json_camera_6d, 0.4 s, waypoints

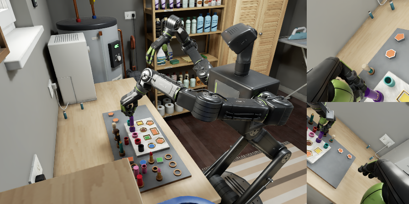R 33 -238 1190, 3 87 50, -91 23 -34, 96, tips 15 -12 123, 21 106 124, 4 106 125, -13 107 122, -28 104 102. L -112 58 1010, 3 87 49, 100 -4 1, 0, tips 15 -42 123, 24 -48 125, 6 -48 124, -10 -41 60, -21 -40 55. Camera 674, -3 -87 -49
{"right": {"position": [0.033, -0.238, 1.190], "rotation": [0.415, 0.443, -0.795, -0.909, 0.234, -0.344], "gripper": 0.096, "thumb": [0.015, -0.012, 0.123], "index": [0.021, 0.106, 0.124], "middle": [0.004, 0.106, 0.125], "ring": [-0.013, 0.107, 0.122], "little": [-0.028, 0.104, 0.102]}, "left": {"position": [-0.112, 0.058, 1.010], "rotation": [-0.024, -0.485, 0.874, 0.999, -0.041, 0.005], "gripper": 0.000, "thumb": [0.015, -0.042, 0.123], "index": [0.024, -0.048, 0.125], "middle": [0.006, -0.048, 0.124], "ring": [-0.010, -0.041, 0.060], "little": [-0.021, -0.040, 0.055]}}

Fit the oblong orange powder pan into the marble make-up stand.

{"right": {"position": [0.036, -0.239, 1.190], "rotation": [0.414, 0.444, -0.795, -0.910, 0.232, -0.344], "gripper": 0.096, "thumb": [0.015, -0.012, 0.123], "index": [0.021, 0.106, 0.124], "middle": [0.004, 0.106, 0.125], "ring": [-0.013, 0.107, 0.122], "little": [-0.028, 0.104, 0.102]}, "left": {"position": [-0.109, 0.052, 1.007], "rotation": [-0.024, -0.484, 0.875, 0.999, -0.037, 0.007], "gripper": 0.000, "thumb": [0.017, -0.056, 0.118], "index": [0.022, -0.043, 0.122], "middle": [0.006, -0.043, 0.121], "ring": [-0.010, -0.042, 0.057], "little": [-0.021, -0.041, 0.051]}}
